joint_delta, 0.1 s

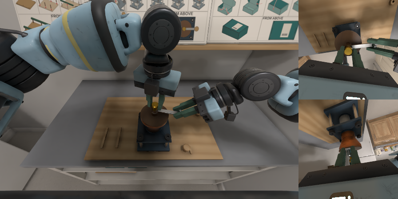R joints 114 61 -88 128 112 -45 -26, 403 -97 1056, 7 77 -64, -100 9 0, 17. L joints 125 11 -82 98 104 -98 -113, 409 -19 1091, 0 0 -100, -39 -92 0, 25. Torso joints 437. Base. Head 0 46. Camera 177 0 1350, 70 0 -72, 0 -100 0

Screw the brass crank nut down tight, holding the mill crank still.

R499500500499500500499500 L481497518499485483228495 B500500500 E500499
